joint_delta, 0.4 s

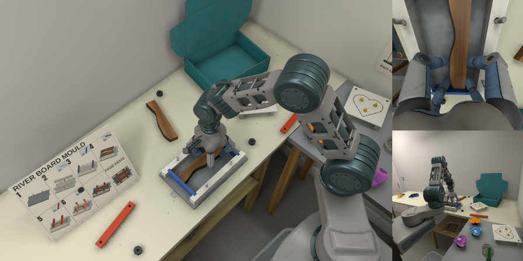R joints 42 -65 33 107 2 41 63, 531 24 33, -2 -3 -100, 75 -66 1, 56, tips 0 -37 156, 37 0 156, 0 38 157, -38 0 157. Torso joints 522. Base. Camera 111 435 1049, 43 -35 -83, -65 -76 -1

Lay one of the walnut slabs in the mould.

R499501499500501503500482t500505499i492499498m498492498r509499498 B500500500
